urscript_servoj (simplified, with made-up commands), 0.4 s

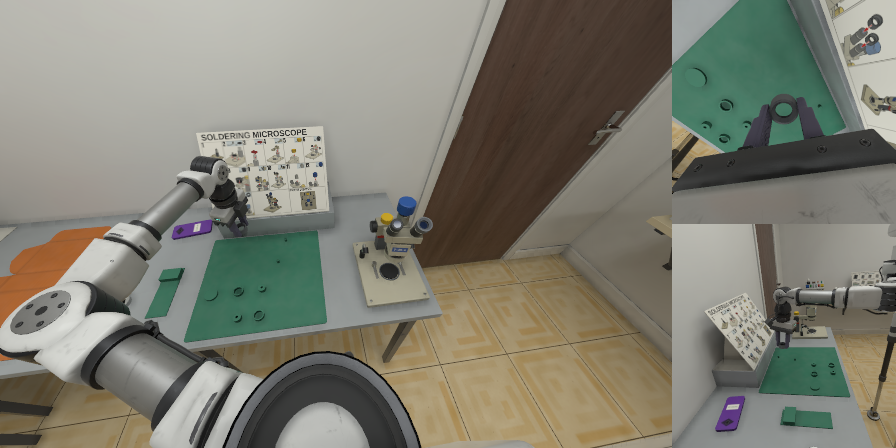R joints -68 91 89 88 90 86 -90, 778 227 152, 9 -2 -100, 93 -34 9, 35. Torso joints 630. Base. Camera 250 -11 674, 69 -9 -72, -13 -99 0
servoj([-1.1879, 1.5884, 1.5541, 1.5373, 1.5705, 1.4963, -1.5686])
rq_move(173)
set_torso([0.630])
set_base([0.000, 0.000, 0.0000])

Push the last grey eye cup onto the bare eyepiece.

servoj([-1.2263, 1.6155, 1.5192, 1.7383, 1.5592, 1.4894, -1.1904])
rq_move(255)
set_base([0.000, 0.000, -0.0004])
